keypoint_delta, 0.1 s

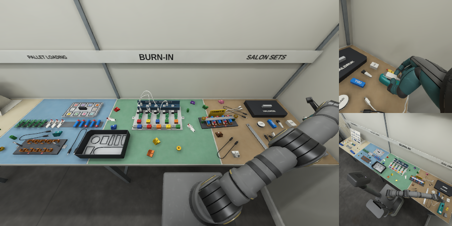R 740 478 374, 6 92 38, 100 -5 -4, 3, tips 15 27 90, 15 48 92, 5 37 53. Base. Head 0 48. Camera 699, 0 74 67, 100 0 0

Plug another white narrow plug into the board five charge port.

R479438497494508478485508484t501508497i502492496m500501499 B500500500
